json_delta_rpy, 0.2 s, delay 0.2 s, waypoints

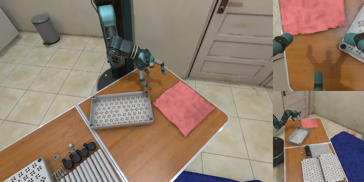R 399 302 829, 8 47 -88, 16 -88 -46, 98, tips 0 -57 152, 50 29 152, -49 29 152. Camera 904 305 1394, -58 -11 -81, -14 99 -3

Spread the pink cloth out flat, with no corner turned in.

{"arm": {"position": {"x": 18.9, "y": -71.1, "z": 18.1}, "rotation": {"roll": 1.1, "pitch": 7.2, "yaw": -6.5}, "grip": 0.67, "thumb": {"thumb_x": 0.0, "thumb_y": -0.3, "thumb_z": 0.0}, "index": {"index_x": 0.0, "index_y": -0.1, "index_z": 0.0}, "middle": {"middle_x": -0.5, "middle_y": 0.4, "middle_z": -0.1}}}
